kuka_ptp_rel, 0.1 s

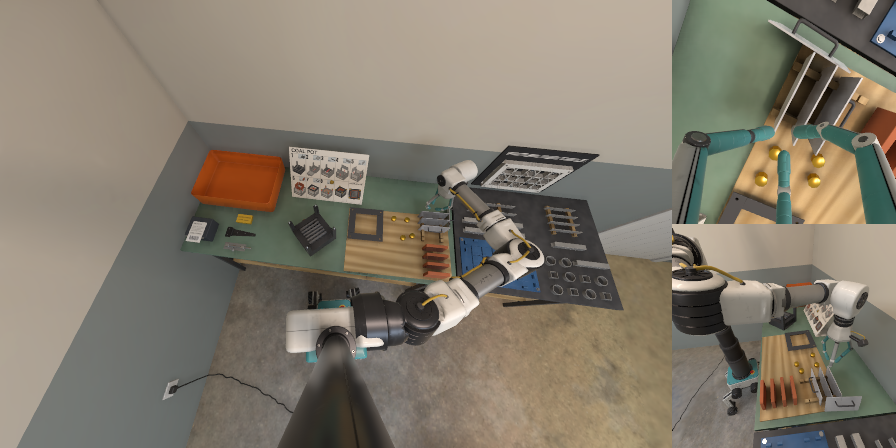R joints 68 72 -79 92 83 -80 -147, 526 -538 955, 0 1 -100, -97 24 0, 26, tips 0 -19 199, 17 10 200, -17 10 199. Torso joints 475. Base. Camera 34 -15 1975, 39 -2 -92, -7 -100 -1

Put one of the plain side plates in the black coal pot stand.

PTP_REL {A1 0.46, A2 -0.46, A3 -1.29, A4 -1.54, A5 0.47, A6 0.63, A7 -1.47}
GRIP(25.4)
